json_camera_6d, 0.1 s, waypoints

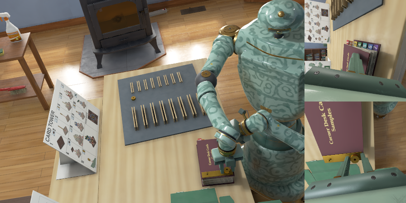R 304 273 1379, 15 72 67, 98 -20 -1, 33. L 300 169 1506, -68 43 59, 71 58 40, 0. Base. Camera 1257, -16 -72 -67
{"right": {"position": [0.304, 0.273, 1.379], "rotation": [-0.127, -0.662, 0.739, 0.980, -0.197, -0.007], "gripper": 0.033}, "left": {"position": [0.300, 0.169, 1.506], "rotation": [0.170, -0.691, 0.702, 0.712, 0.579, 0.398], "gripper": 0.000}, "base": [0.000, 0.000, 0.000]}

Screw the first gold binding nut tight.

{"right": {"position": [0.303, 0.275, 1.378], "rotation": [-0.731, -0.374, 0.571, 0.665, -0.576, 0.475], "gripper": 0.033}, "left": {"position": [0.300, 0.172, 1.507], "rotation": [0.174, -0.689, 0.703, 0.723, 0.574, 0.384], "gripper": 0.000}, "base": [0.000, 0.000, 0.000]}
